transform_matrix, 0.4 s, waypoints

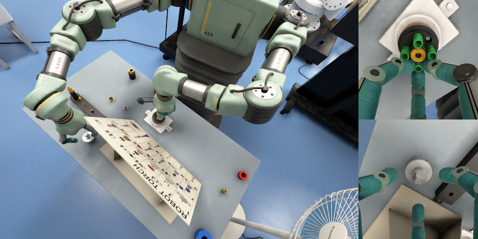R 630 -334 90, 0 0 -100, -97 23 0, 59, tips 0 -38 147, 33 19 146, -33 19 146. L 407 -94 77, 0 0 -100, -50 -87 0, 6, tips 0 13 147, 9 -8 146, -7 -4 144. Base. Camera 719 31 744, -43 -7 -90, -39 91 12
right matrix: -0.234 -0.972 0.004 0.630 -0.972 0.234 0.000 -0.334 -0.001 -0.004 -1.000 0.090; gripper: 0.059; thumb: 0.000 -0.038 0.147; index: 0.033 0.019 0.146; middle: -0.033 0.019 0.146
left matrix: 0.868 -0.497 0.000 0.407 -0.497 -0.868 -0.004 -0.094 0.002 0.004 -1.000 0.077; gripper: 0.006; thumb: 0.000 0.013 0.147; index: 0.009 -0.008 0.146; middle: -0.007 -0.004 0.144
base: 0.000 0.000 0.000

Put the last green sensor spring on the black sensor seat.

right matrix: -0.234 -0.972 0.004 0.628 -0.972 0.234 -0.001 -0.334 0.000 -0.004 -1.000 0.058; middle: -0.032 0.018 0.146
left matrix: 0.867 -0.498 -0.001 0.407 -0.498 -0.867 -0.004 -0.094 0.001 0.004 -1.000 0.078; gripper: 0.010; thumb: 0.000 0.015 0.147; index: 0.012 -0.009 0.146; middle: -0.009 -0.006 0.144
